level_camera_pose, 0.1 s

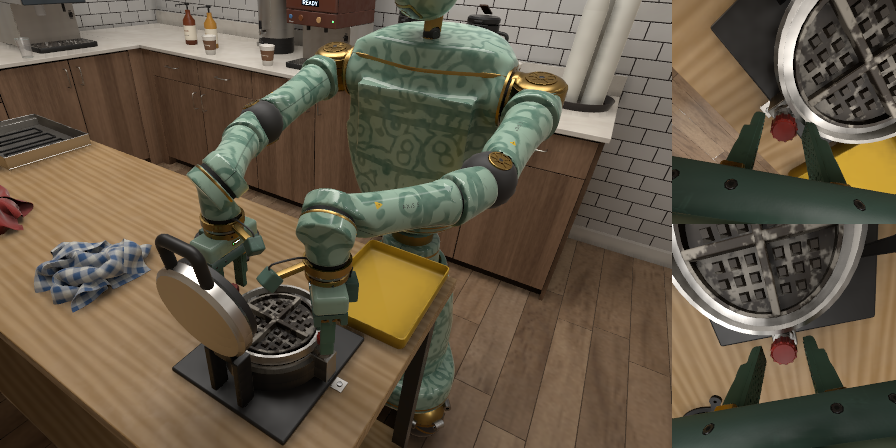R -167 503 579, 0 100 0, -52 0 -86, 40. L 2 503 472, 0 100 -1, -14 1 99, 40. Base. Camera 604, 2 53 85, 100 -4 0
R458626395500600500448500414040 L501626368500600499486501599040 B500500500

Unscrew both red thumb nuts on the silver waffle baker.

hold
